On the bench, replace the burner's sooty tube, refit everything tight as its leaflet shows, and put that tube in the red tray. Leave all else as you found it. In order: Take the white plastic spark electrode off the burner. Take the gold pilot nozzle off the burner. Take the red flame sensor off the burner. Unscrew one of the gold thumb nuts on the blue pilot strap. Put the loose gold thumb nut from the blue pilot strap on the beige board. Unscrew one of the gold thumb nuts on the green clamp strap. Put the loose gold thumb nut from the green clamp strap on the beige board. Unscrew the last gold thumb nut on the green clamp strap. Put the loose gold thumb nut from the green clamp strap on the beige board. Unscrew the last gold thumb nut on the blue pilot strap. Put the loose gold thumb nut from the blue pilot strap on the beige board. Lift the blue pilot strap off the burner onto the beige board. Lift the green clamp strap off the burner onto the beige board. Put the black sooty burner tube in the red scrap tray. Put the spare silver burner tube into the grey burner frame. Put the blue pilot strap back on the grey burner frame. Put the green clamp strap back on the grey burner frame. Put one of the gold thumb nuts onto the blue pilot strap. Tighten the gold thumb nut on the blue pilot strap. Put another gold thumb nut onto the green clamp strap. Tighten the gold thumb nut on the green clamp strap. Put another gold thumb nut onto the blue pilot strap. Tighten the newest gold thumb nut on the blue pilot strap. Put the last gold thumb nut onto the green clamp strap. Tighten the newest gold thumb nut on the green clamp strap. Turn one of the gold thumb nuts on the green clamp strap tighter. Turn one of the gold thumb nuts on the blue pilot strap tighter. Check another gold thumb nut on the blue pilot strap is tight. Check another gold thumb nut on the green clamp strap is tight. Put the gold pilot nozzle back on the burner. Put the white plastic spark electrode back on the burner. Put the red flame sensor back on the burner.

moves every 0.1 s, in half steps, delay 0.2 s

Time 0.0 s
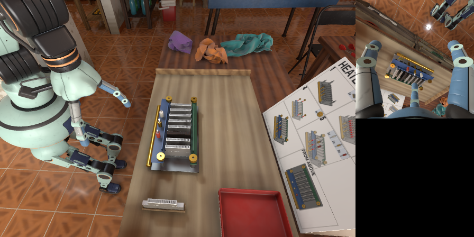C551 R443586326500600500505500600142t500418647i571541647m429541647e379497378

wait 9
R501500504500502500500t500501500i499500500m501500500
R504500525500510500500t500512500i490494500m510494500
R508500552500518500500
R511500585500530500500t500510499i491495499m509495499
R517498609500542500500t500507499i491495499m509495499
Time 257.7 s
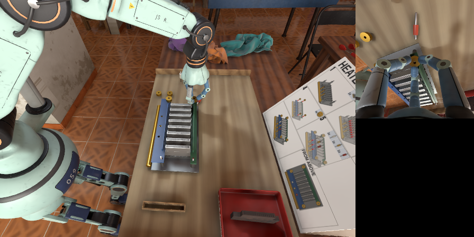C551 R510619374500600501548501412018t500482645i515508646m485508646e437522342

R500500502500610500500
R500500500500610500500
R500500500500608498500
R500500500500602498500
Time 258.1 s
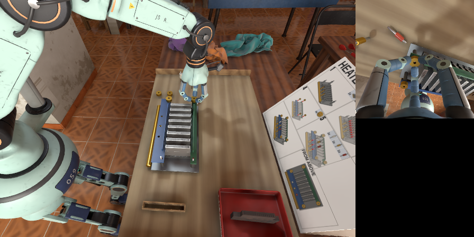C551 R510619374500600500466500406018t500483645i515508646m485509646e437522342

R500500500500564500500
R500500500500522500500
R500500500500504500500t500506498i492496496m507496497
Rt500504499i493497497m506497498
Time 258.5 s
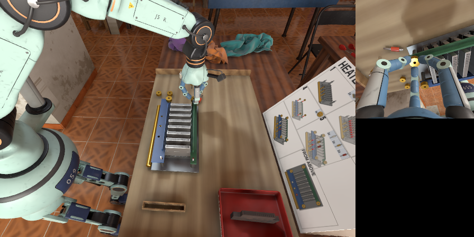C551 R510619374500600500420500440018t500483645i515508646m485509646e437521342

Rt500503499i495497498m504498499
R500496500t500501499i498499499m502499499
R500492500500492500500t500499500i501500500m499500500
R500490500500454500500i501501500
R500492500500414500500t500499500
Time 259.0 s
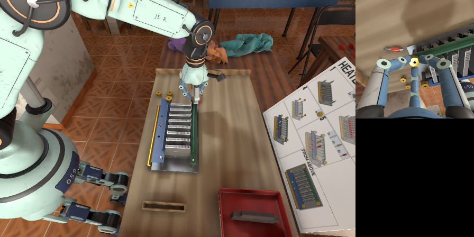C551 R510619374500600500420500440019t500482646i515508646m485509646e437521342

R500496500500396500500t500498500i503502500m498501500
R500500500498392500500
R500500500498390500500t500498501m498501500
R500500500500392500500
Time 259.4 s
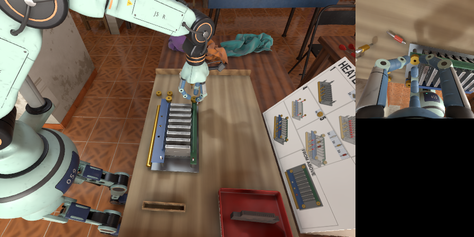C551 R510617374500600500481500402024t500480646i518510646m483509646e436521342

R500500500500392500500m499501500
R500500500498392500500
R500500500498390500500
R500500500500390502500
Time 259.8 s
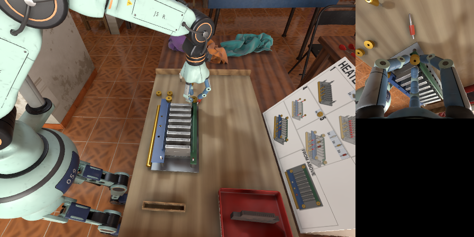C551 R510617374501600500551500414026t500479647i518510646m482510646e436521342

R500500500500392502500
R500502500500392500500
R500500500500390500500
R500500500498390500500
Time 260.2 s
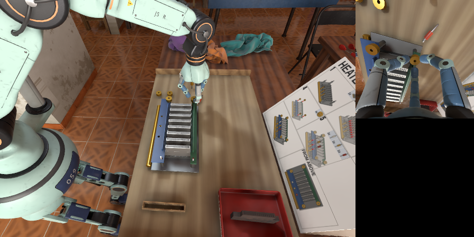C551 R510617374500600500598500479026t500479647i519510646m482511646e437521342

R500500500498392500500
R500500500500392500500
R500500500500392500500
R500500500500392500500
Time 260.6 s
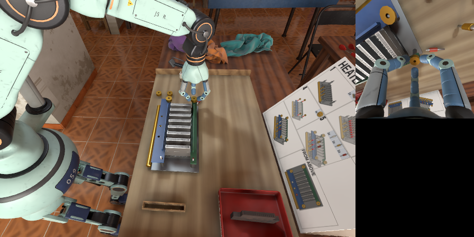C551 R510617374500600500582500558026t500479647i519510646m482511646e437521342

R500500500500392500500
R500500500498392500500
R500500500498392500500
R500500500500390500500
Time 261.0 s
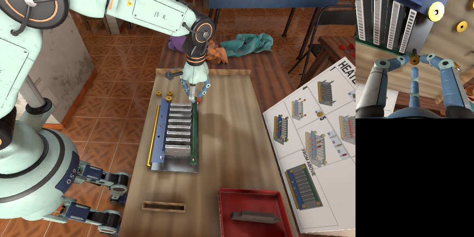C551 R510617374500600500513500599026t500479647i519510646m482511646e436521341

R500500500500390500500
R500500500500390500500
R500504500500392500500
R500508500500400500500
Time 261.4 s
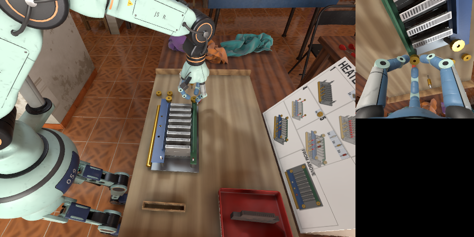C551 R510617374500600500435500576026t500479647i519510646m482511646e437521342

R500508500500438500500
R500506500
hold
R500500500500500498500
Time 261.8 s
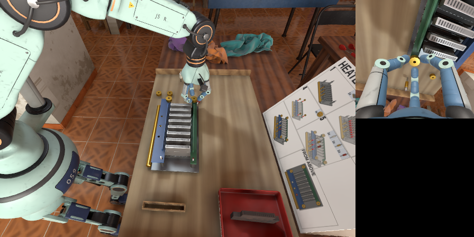C551 R510619374500600500404500528026t500479647i519510646m482511646e437521342

hold
hold
R500500500500504500500t500505500i496498500m504498500
R500502500500506500500
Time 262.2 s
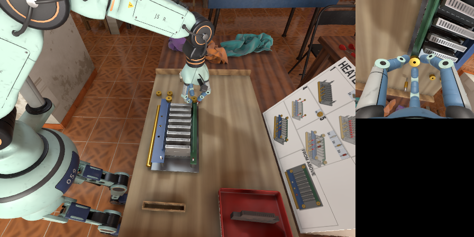C551 R510619374500600500404500528026t500479647i519510646m482511646e437521342

R500502500500506500500t500505500
R500502500500510502500t500500499m504498500
R500502500500522502500t500504498i497498499m503498499
R500502500500538500500t500508496i493496496m506496496
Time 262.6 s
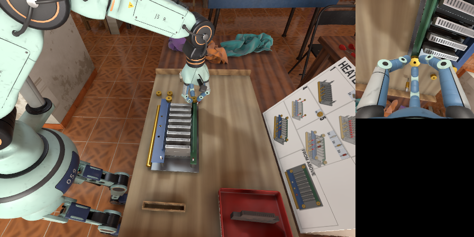C551 R510619374500600500405500532021t500482647i516509647m484509647e437521342

R500502500500570500500t500511496i488494494m509493494
R500502500500598500500
R498502500500612500500i489495495
R498502500500614500500t500509496
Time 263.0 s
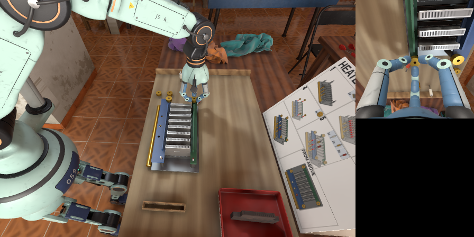C551 R510619374500600500426500567018t500483646i515508646m486509646e437522342

R500502500500612500500t500505498i494498498m504496498
R500502502500614500500
R500502502502614500500
R500502500502612500500
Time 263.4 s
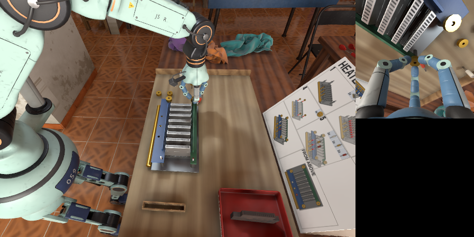C551 R510619374500600500503500600018t500483647i515508646m486509646e437521342

R500502500502612500500
R500502502500614500500
R500502502500614500500
R500502500502612500500
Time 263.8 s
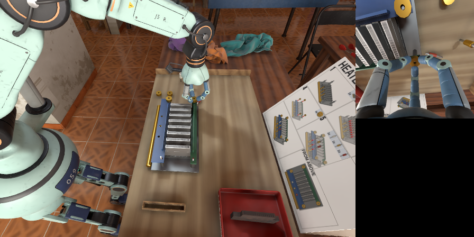C551 R510619374500600500577500563018t500483647i515508646m485509646e437521342

R500502500502612500500
R500502500502612500500
R500502500500612500500
R500502500500614500500
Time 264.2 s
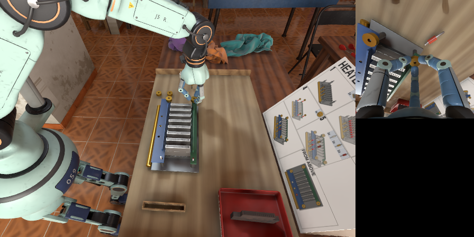C551 R510619374500600500599500484018t500483647i515509646m485509646e437521342

R500502500500612500500
R500502500502612500500
R500502500502614500500
R500502500500614500500
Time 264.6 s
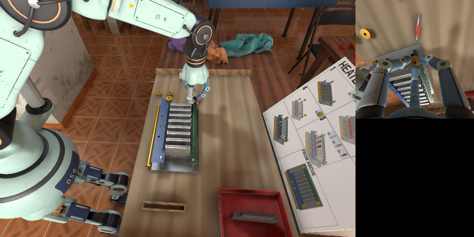C551 R510619374500600500552500415018t500483647i515509646m485509646e437522342

R500502500500614500500
R500502500500612500500
R500502500500614500500
R500502500500606500500
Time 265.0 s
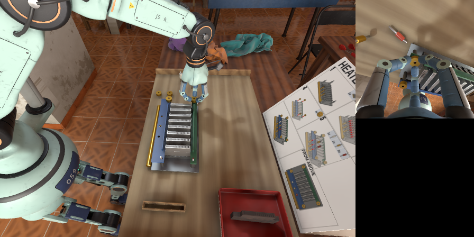C551 R510619374500600500469500405018t500483647i515509646m485509646e437522342

R500502500500564500500i493497497
R500502500500522500500
hold
hold
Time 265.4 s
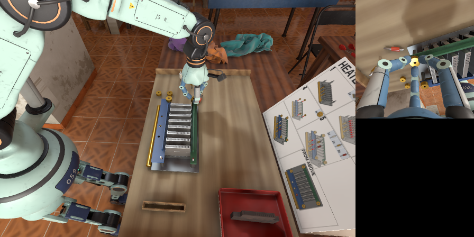C551 R510619374500600500420500440018t500483647i515509646m485509646e437522342

R500496500t500504498i495497497m504497498
R500492500500492500500t500501499i498499499m501499499
R500492500500454500500t500499500i501501500m499501500
R500494500500412500500t500495501i505503501m495503501
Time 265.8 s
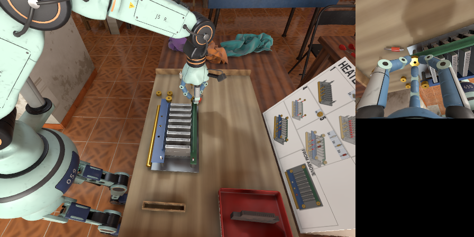C551 R510618374500600500420500440016t500484646i514508645m486508645e437522342

R500494500500394500500t500495501i505503501
R500498500500392500500m497502501
R500500500500390500500
R500500500500390500500
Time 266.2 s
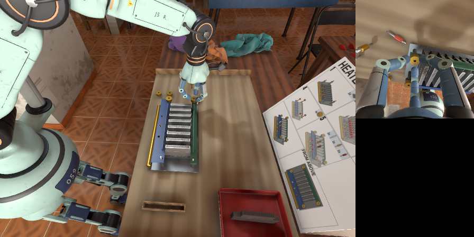C551 R510617374500600500472500404024t500480647i517510646m483510646e437521342

R500500500500392500500m499500500
R500500500500392500500
R500500500500392500500
R500500500500392500500
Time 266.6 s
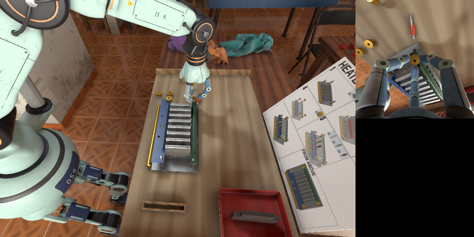C551 R510617374500600500560500420026t500479647i518510646m482510646e437521342

R500500500498390500500
R500500500498392500500
R500500500500394500500
R500500500500392500500
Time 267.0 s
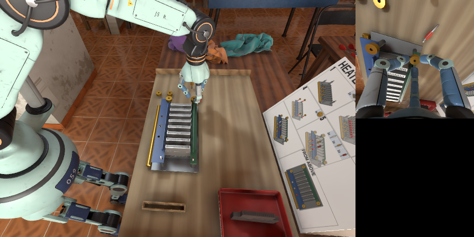C551 R510617374500600500598500480026t500479647i518510646m481510646e437521342

R500500500500392500500
R500500500500390500500
R500500500500392500500
R500500500498392500500
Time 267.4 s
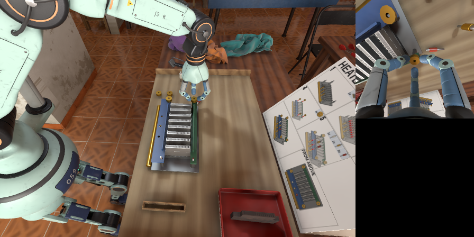C551 R510617374500600500575500566026t500479647i518510646m481510646e436521342

R500502500498392500500
R500502500500392500500
R500500500500392500500
R500498500498392500500
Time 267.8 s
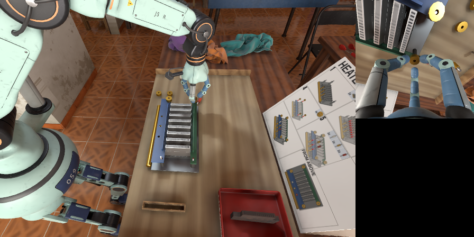C551 R510617374500600500513500599026t500479647i518510646m481510646e437521342

R500500500498392500500
R500502500500392500500
R500504500500392500500
R500506500500400500500
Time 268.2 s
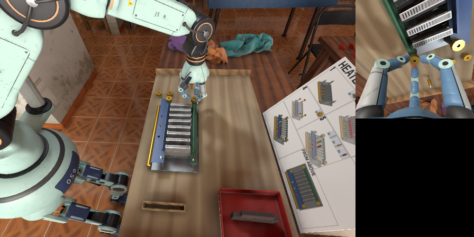C551 R510617374500600500428500570026t500479647i518510646m481510646e437521342

R500508500500436500500
R500508500
hold
R500502500500500500500
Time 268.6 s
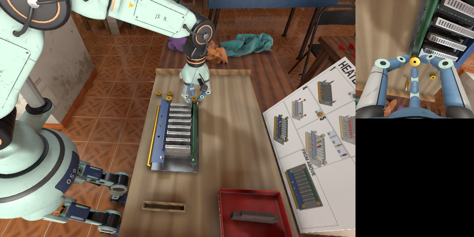C551 R510619374500600500404500528026t500479647i518510646m481510646e437521342

hold
hold
R500500500500504500500t500505500i496498500m504498500
R500500500500506500500
R500500500500506500500t500505500
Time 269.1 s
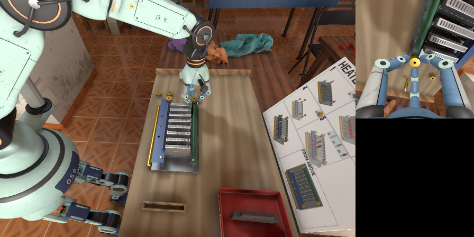C551 R510619374500600500404500528026t500479647i518510646m481510646e437522342

R500502500500510500500t500500499i501500500m504498500
R500502500500522500500t500504498i496498498m503498498
R500502500500540500500t500507497i492495496m507496496
R500500500500570500500t500509496i489495495m508494495
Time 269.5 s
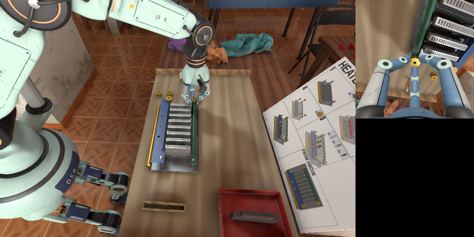C551 R510619374500600500406500533021t500482647i517510647m484509647e437522342

R500500500500598500500t500507497i491496496m506495496
R500500500500610500500i491496496
R500500500500614500500t500508497i490495496m507494496
R500500500500612500500i489495495m509493496
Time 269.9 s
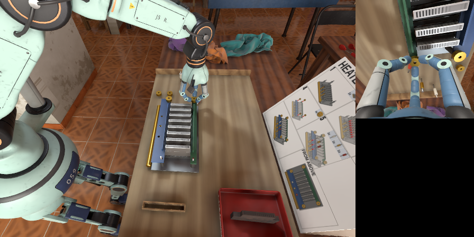C551 R510619374500600500433500575019t500483646i516509646m486509646e437522342

R500500502502614500500t500509496i488495494m509493495
R500502502502612500500
R500502500500612500500i489495495
R500500500500612500500
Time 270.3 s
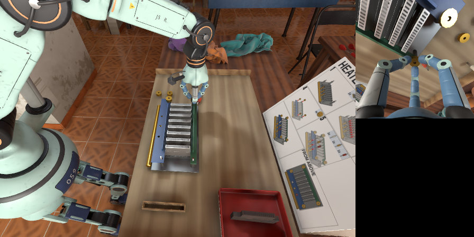C551 R510619374500600500513500599018t500483647i516509646m486509646e437522342

R500500500500614500500
R500502500502614500500
R500502500502612500500
R500500500500612500500
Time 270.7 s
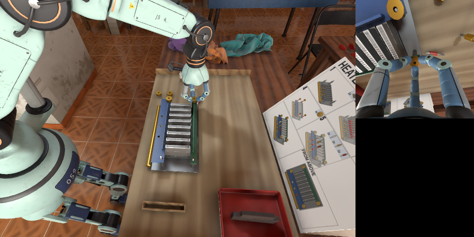C551 R510619374500600500589500546018t500483646i515509646m485509646e437522342

R500502500500604500500
R500502500500566500500
hold
R500502500500504500500t500507497i490496496m507493496
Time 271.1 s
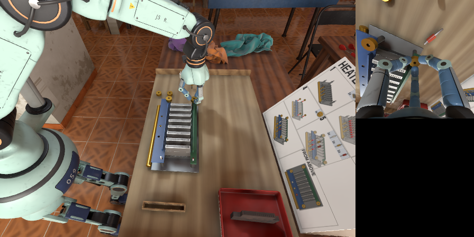C551 R510619374500600500597500475018t500483646i515509646m485509646e437522342

Rt500506498i492496497m506494497
Rt500507497i490496496m507493496
R500500500t500506498i492496497m506495497
R500496500t500502499i497499499m502498499
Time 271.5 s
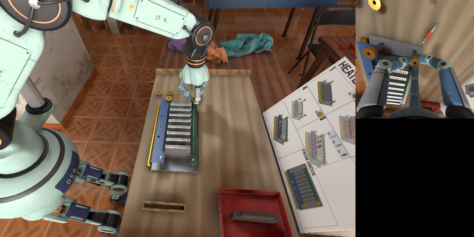C551 R510619374500600500594500465019t500483646i515509646m485509646e437522342

R500490500500492500500t500499500i501501500m499501500
R500488500500456500500t500497500i503502500m497502500
R500492500500418500500i503501500m497502500
R500496500500402500500t500497500
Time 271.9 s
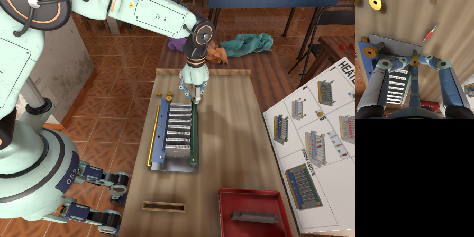C551 R510618374500600500596500472019t500483646i515510646m485509646e437521342

R500498500500398500500t500498500i501500500
R500500500500398500500m499500501
R500500500498398500500
R500500500498396500500
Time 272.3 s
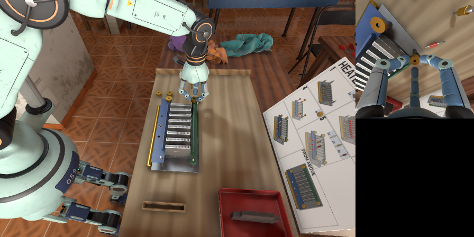C551 R510617374500600500594500535025t500479647i518510646m482510646e437521342

R500500500500398500500
R502500500500398500500
R500500500500398500500
R500502500500398500500
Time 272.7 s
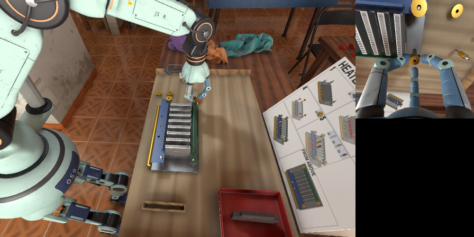C551 R510617374500600500541500591026t500479647i518511646m481510647e437521342

R500500500498398500500
R500500500498398500500
R500500500500396500500
R500504500500398500500
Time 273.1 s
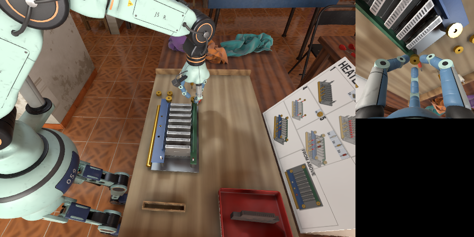C551 R510617374500600500466500594026t500479647i518511646m481510647e437521342

R500508500500404500500
R500510500500440500500
R500508500500478500500
R500504500
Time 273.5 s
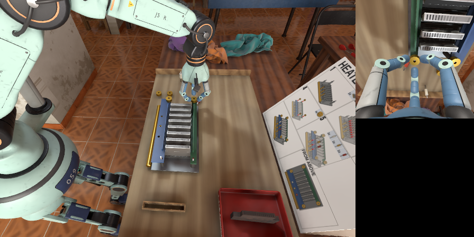C551 R510618374500600500410500544026t500479647i518511646m481510647e437521342

R500502500
hold
hold
R500500500500504500500t500505500i496498500m505497500
R500500500500506500500
